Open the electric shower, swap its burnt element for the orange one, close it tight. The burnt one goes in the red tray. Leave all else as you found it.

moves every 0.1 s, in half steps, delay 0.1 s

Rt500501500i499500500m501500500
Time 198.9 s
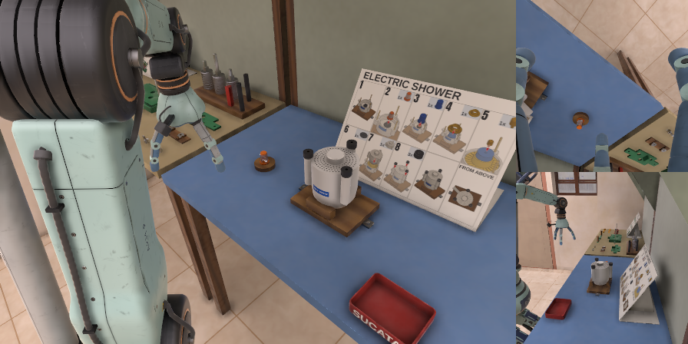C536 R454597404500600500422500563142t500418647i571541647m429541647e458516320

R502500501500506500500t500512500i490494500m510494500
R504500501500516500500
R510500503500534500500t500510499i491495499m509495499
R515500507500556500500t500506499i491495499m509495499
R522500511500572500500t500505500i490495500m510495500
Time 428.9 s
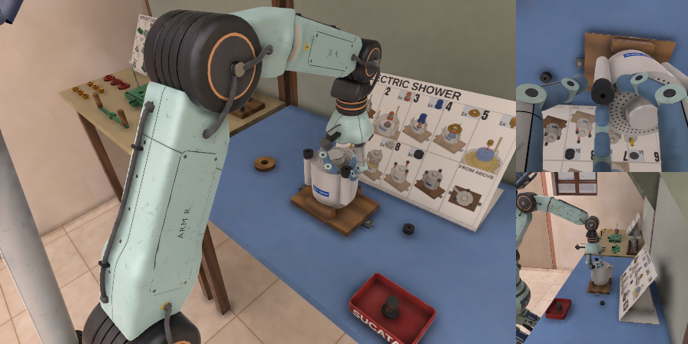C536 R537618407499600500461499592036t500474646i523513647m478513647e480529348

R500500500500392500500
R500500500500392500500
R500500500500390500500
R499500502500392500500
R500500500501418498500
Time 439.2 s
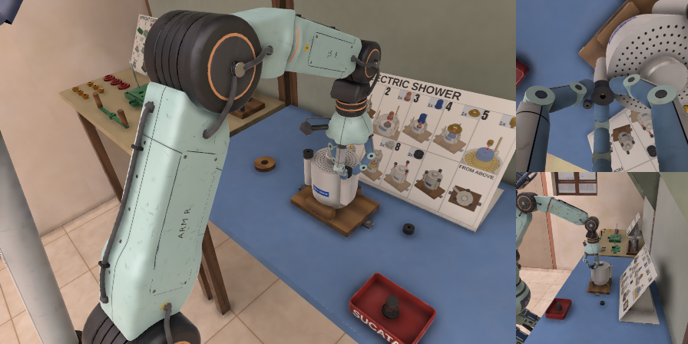C536 R537619407500600500561500579019t500483646i517508646m485508646e480529348

R503498503500592500500
R503500503500582500500
R503498503500568500500
R503498503500564500500
R503498503501564498500
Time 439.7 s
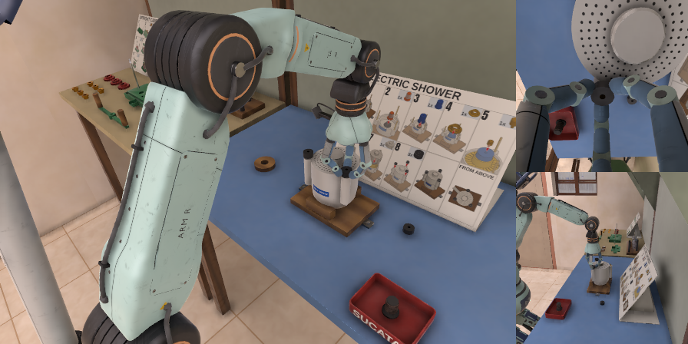C536 R536619407499600500600501510019t500483646i516508646m484508646e480529348

R504498501501564498500
R504500501500562500500
R504500501500564500500
R503498500500564500500i472494484m523484484
R503498500500564500500
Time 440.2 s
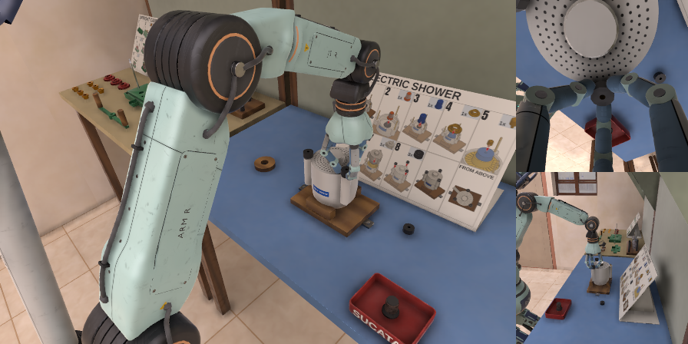C536 R536619407499600500587501451019t500483645i517504645m486511646e480529348

R503498500500564500500i471496484m521481484
R503498500498564499500
R503498500498562499500i471497484m519479484
R503498500501546498500
R504498498501530498500i470498484m519478484
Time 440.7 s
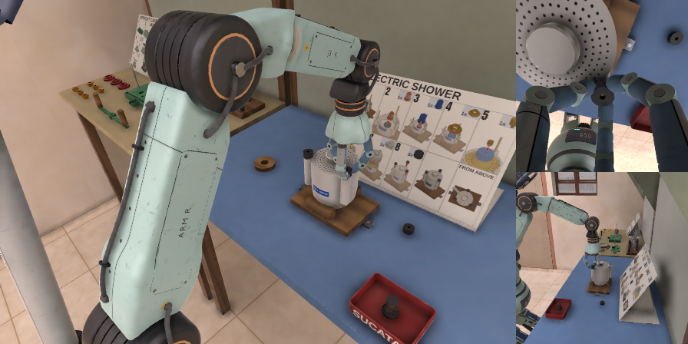C536 R536619407499600500545500411019t500483645i517504645m487513646e480529348

R500500500500492500500t501519490i470499484m518477483
hold
Rt501519490i470499484m518476483
hold
hold
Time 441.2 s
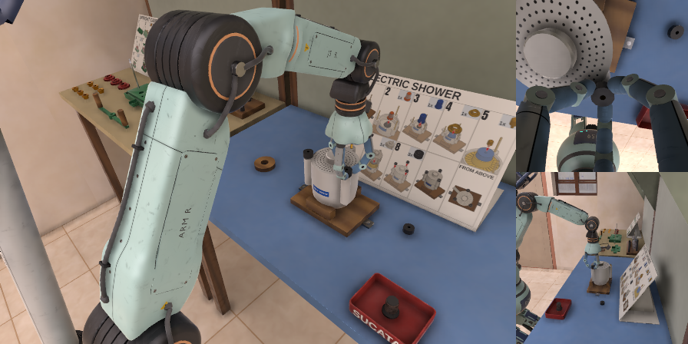C536 R537619407500600500542500409019t500484645i516507645m486512646e480529348

Rt501512494i480496490m515485490
R500500500500500500500t500503498i495499498m503496498
Rt500499500i501500500m499501500
Rt500497500i502502500m497501500
R500500500t500494500i505504500m494502500
Rt500491500i506507500m491501500
R500498500t500493501i505506501
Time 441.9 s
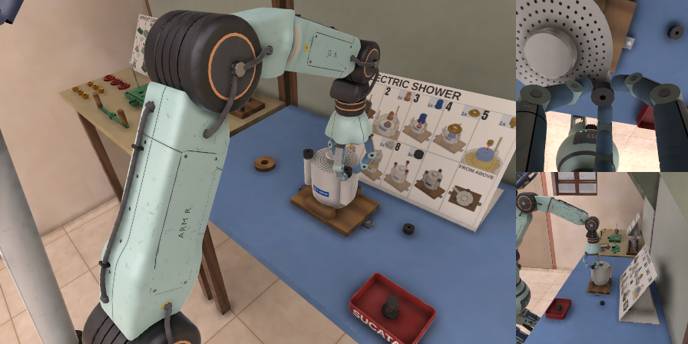C536 R537619407500600500542500409029t500478646i521509646m482514646e480529348

R500488500m496500501
R501476498
R503462497499496502500m499499500
R507454498500492500500
R519462495500476500500
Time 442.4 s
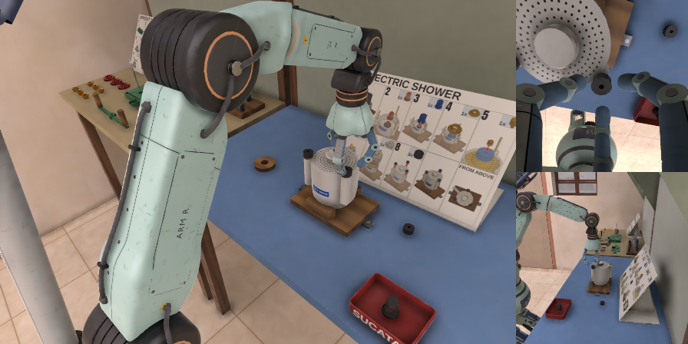C536 R537612407499600500544500410040t500472647i524514647m476514647e480528347

R532478490500454500500
R547494484500434500500
R558506480500418500500
R567520478500412500500
R571534476500410500500
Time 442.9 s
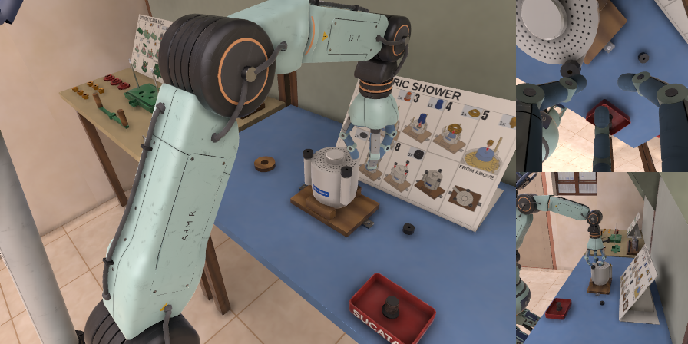C536 R549609403499600500586501448040t500472647i524514647m476514646e484530347

R571546476500408500500
R569554476500408500500
R561562480501410498500
R554568482501410498500
R541570487501410498500
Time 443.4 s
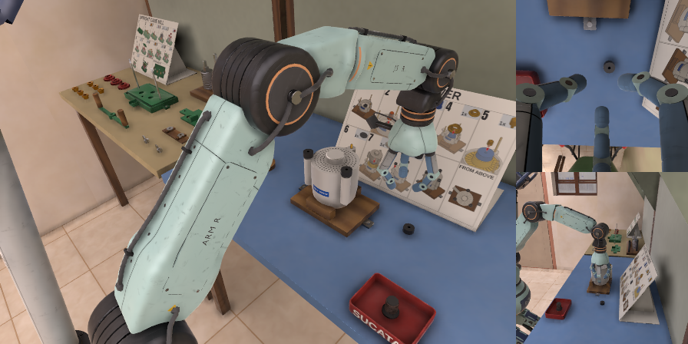C536 R567623396499600500595501532040t500472647i524514647m476514646e496539350

R529572490500408500500
R516572493500408500500
R507566498501412498500
R500558500501414498500
R500546500501422498500
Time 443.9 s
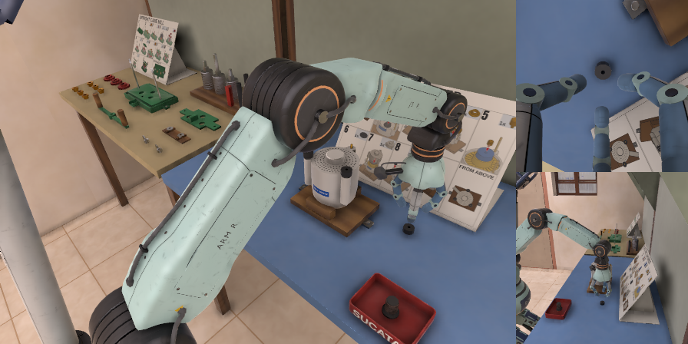C536 R573643394499600500537501593040t500472647i524514647m476514646e504547353

R500532500500444500500
R500520500500464500500
hold
R498502499500496500500
hold
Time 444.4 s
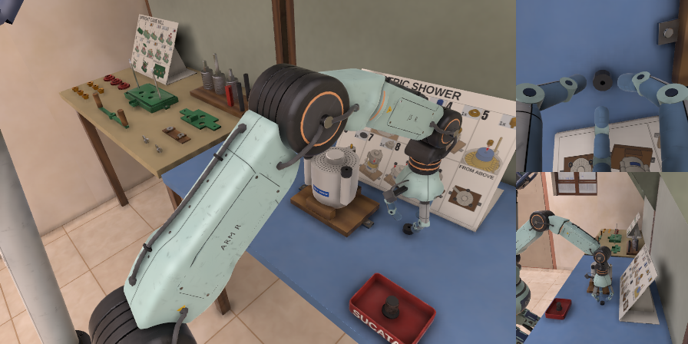C536 R573649394499600500500500600040t500472647i524514647m476514646e506550354

R500500500
hold
hold
hold
R500502500
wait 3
R500506500
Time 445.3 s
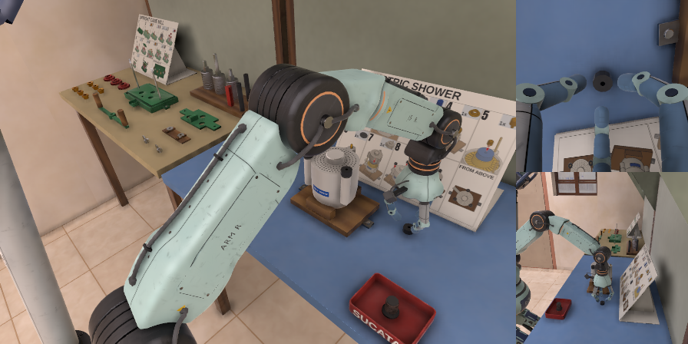C536 R573649394499600500500500600040t500472647i524514647m476514646e506550354

R500516500501502498500
R502524501
R502528501
R500524500
R500518500
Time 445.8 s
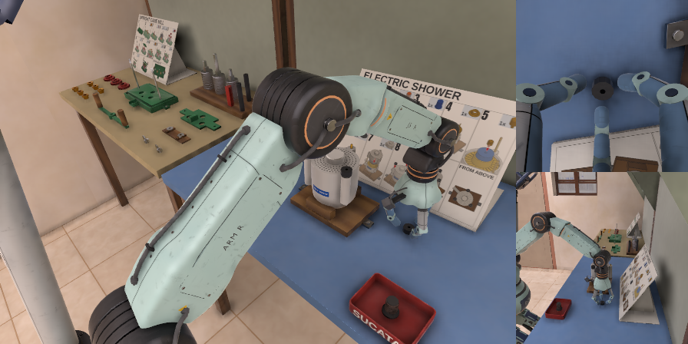C536 R573655394500600500501500600040t500472647i524514647m476514646e507551355

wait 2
R500500500
hold
Rt500506500i495497500m505498500
Rt500512500i490494500m510495500
R500500500500498500500t500511500i489494500m510494500
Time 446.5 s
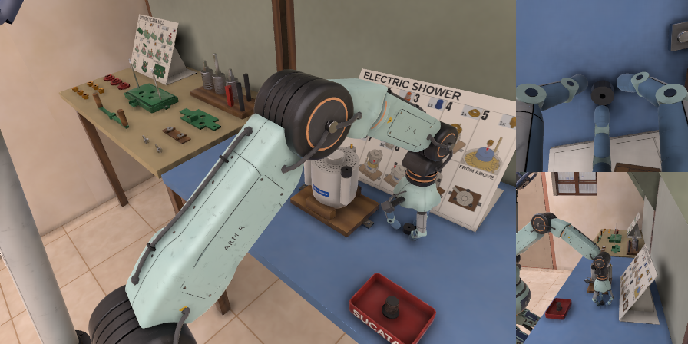C536 R573656394500600500501500600034t500476647i522512647m478513646e508552355

Rt500503499i496498499m503498499
R500500500500498500500t500508496i489494494m511494494
R500500500500496500500t500515492i480489488m519489489
Rt500518490i477487485m523487486
hold
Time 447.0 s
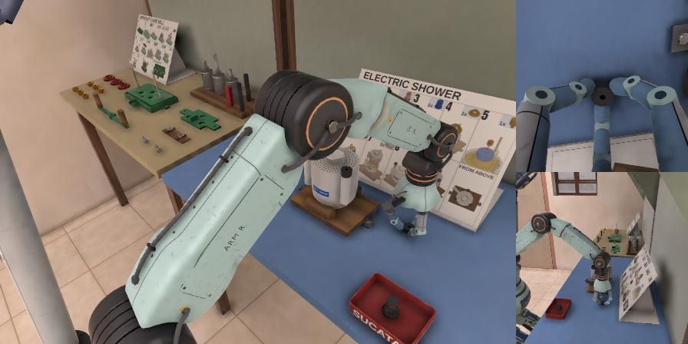C536 R573656394500600500498500600020t500483646i516509646m484509646e508552355

Rt500517491
hold
Ri478487486
hold
R500490500
R500474500500498500500
R500452500500488500500
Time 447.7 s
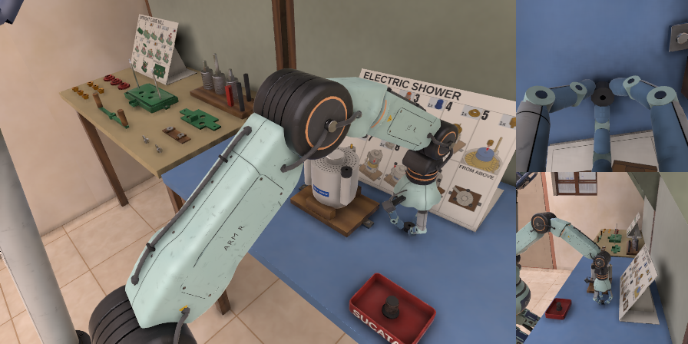C536 R573655394500600500498500600019t500484645i516509646m484509645e508552355

R500432500500474500500
R497418503500452500500
R494414511500432500500
R483412524499418502500
R473412540499410502500
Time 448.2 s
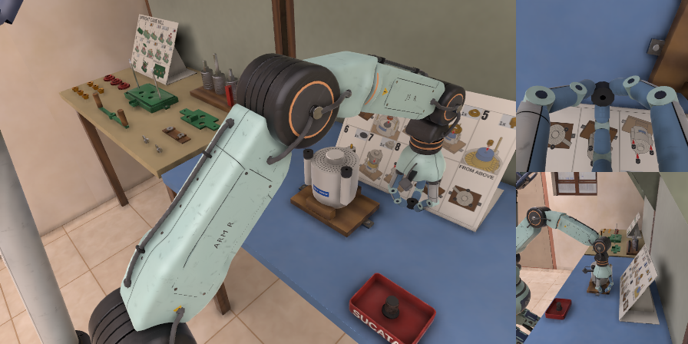C536 R572634396500600500456500590019t500484645i516509646m484509645e503545352

R463418552500410500500
R457424563500410500500
R451430569500408500500
R448438573500408500500
R445452579500408500500
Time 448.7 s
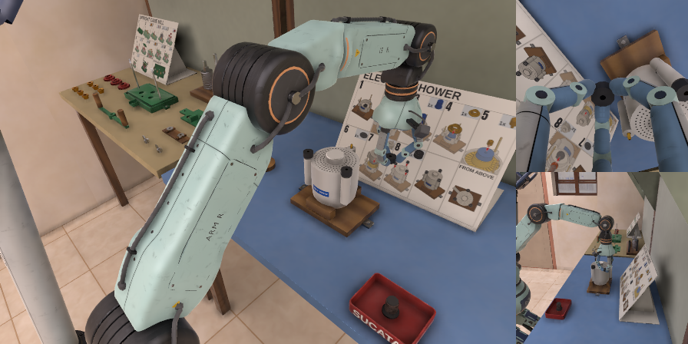C536 R560613412500600500403500524019t500484645i516509646m484509645e496542356

R445470579499412502500
R449486572500416503500
R458502561502424501500
R471520541502444501500
R481534526500464500500
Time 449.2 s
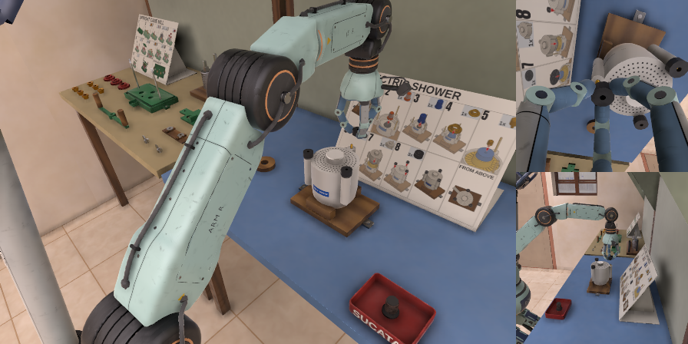C536 R547608432500600500414500449019t500484645i516509646m484509645e492546365

R491534514500484500500
R497528503
R501514498
hold
R500500500
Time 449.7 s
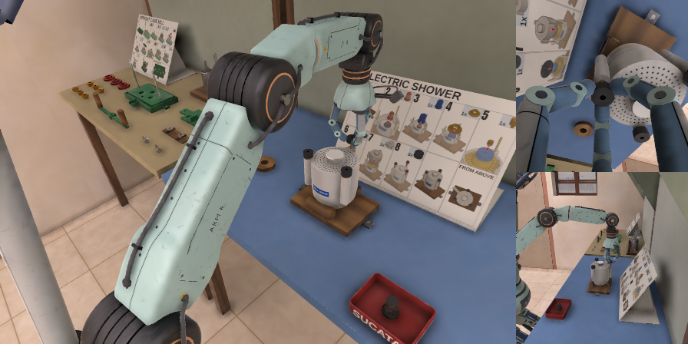C536 R546615434500600499420499439019t500484645i516509646m484509645e492548367

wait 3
R500502500
R500506500
R500508500
R500508500
R500508500
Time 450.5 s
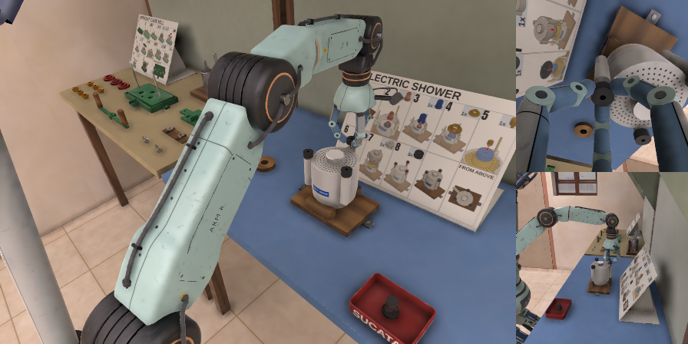C536 R546616434500600500420499440019t500484645i516509646m484509645e492548367

R500508500
R500508500
R500508500
R500506500
hold
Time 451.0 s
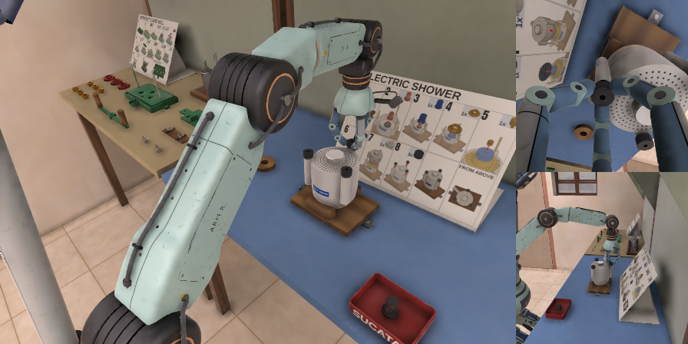C536 R546618434500600500420500440019t500483645i516508646m484509645e492548367

hold
R498502499500542500500t500518491i477486485m523486485
R498502499500586500500i476486484m524486484
R500502500500602500500t500519490
R500504500500602500500
R500502500500602500500m523486485
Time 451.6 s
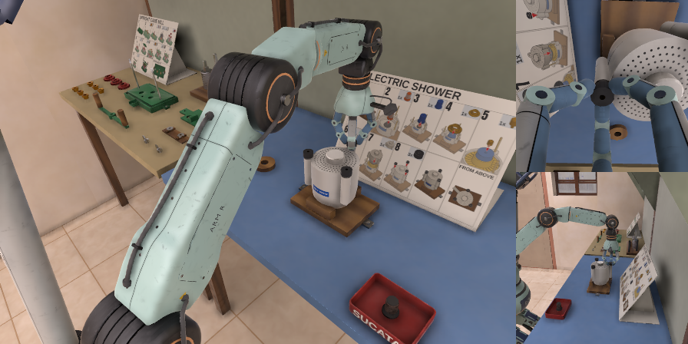C536 R546618434500600500401500486019t500483646i516508646m485509645e492548367

R500502500500604500500
R500504500500602500500
R500502500500602500500
R500502500500604500500
R500504500500602500500
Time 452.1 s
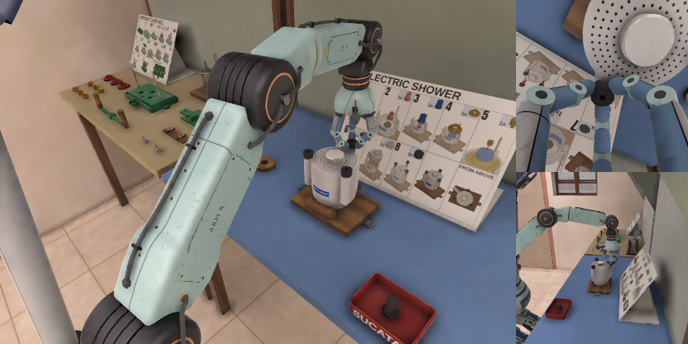C536 R546618434500600500433500574019t500483646i516508646m485509645e492548367

R500502500500602500500
R500502500502602501500
R500504500502602501500
R500502500500604500500
R500502500500602500500
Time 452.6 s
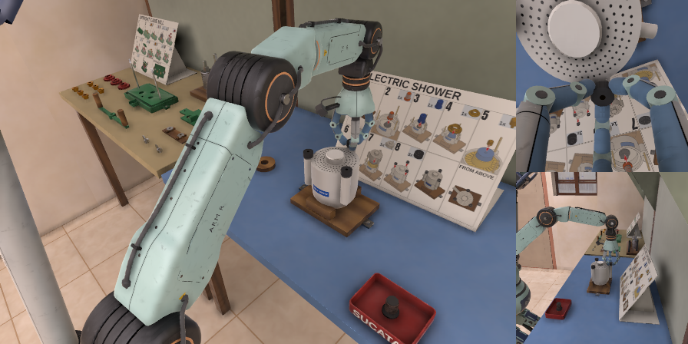C536 R546618434500600500523500597019t500483646i516508646m485509645e492548367

R502504501500602500500
R502502501500604500500i475487484m522485485
R500502500500602500500
R500502500500602500500
R500502500500602500500
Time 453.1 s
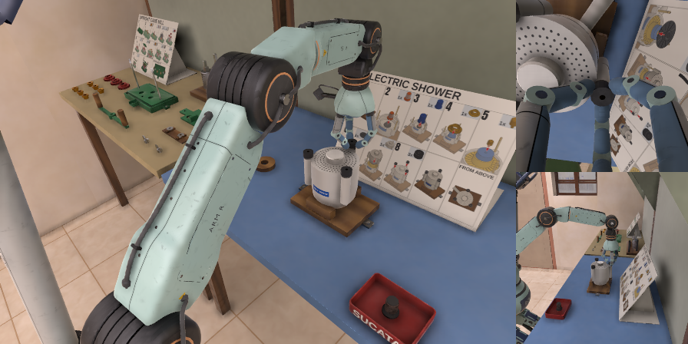C536 R546618434500600500593500536019t500483646i516508646m485509645e492548367

R502504501500600500500
R502504501500602500500
R500502500500602500500
R500502500500602500500
R501502498500602500500
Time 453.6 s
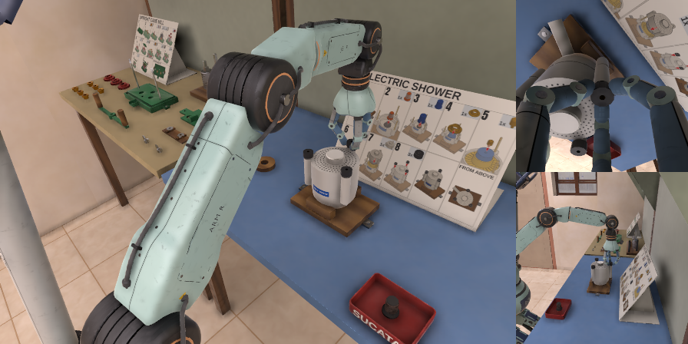C536 R546618434500600500582500443019t500483646i516508646m485509645e492548367

R501502498500602500500
R500504500500602500500
R500504500500604500500
R500502500500602500500
R500502500500594500500
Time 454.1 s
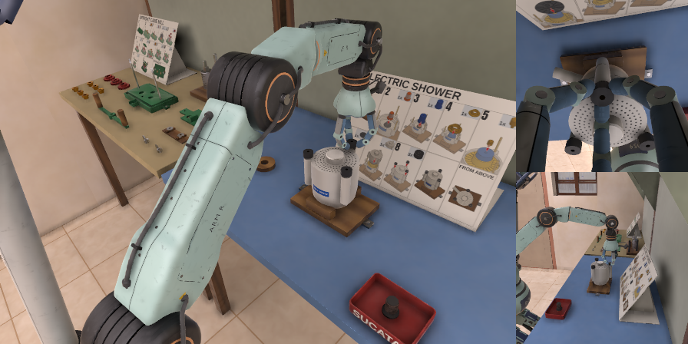C536 R546618434500600500499500400019t500483646i516508646m485509645e492548367

R500502500500558500500
R500502500500522500500
hold
hold
R500502500499496502500t500515493i481490489m517489490
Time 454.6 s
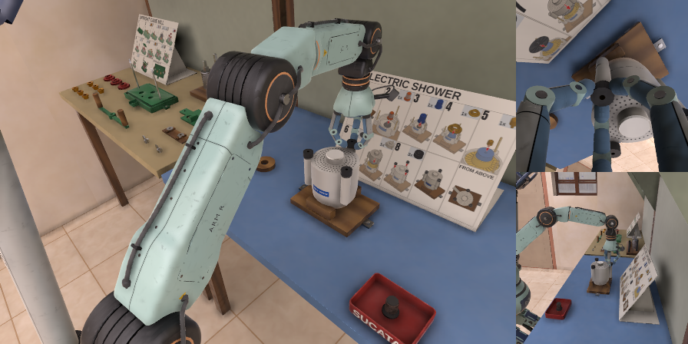C536 R546618434500600501455501411019t500483646i516508646m485509645e492548367

R500502500499492502500t500505498i493496497m506496497
R500502500500490500500t500499500i501500500m499501500
R498504499500482500500t500497500i503501500m498502500
R498504499500448500500t500495500i504502500m497502500
R500502500500412500500t500494500i505503500m495504500
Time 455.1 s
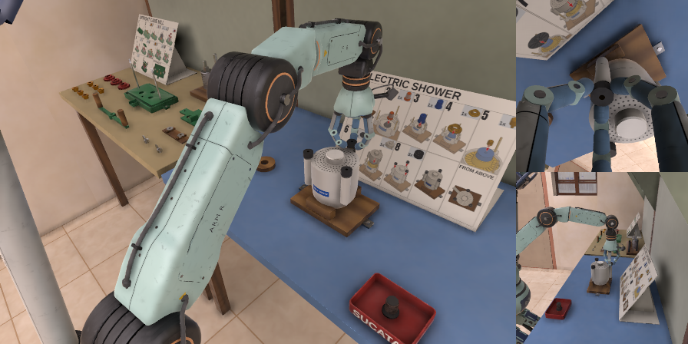C536 R546618434500600500463500407023t500480646i517509646m483509646e492548367

R500498500500396500500t500494500
R500498500500392500500t500497501i503502501m497502501
R500500500500392500500
R500500500500392500500
R500500500500392500500
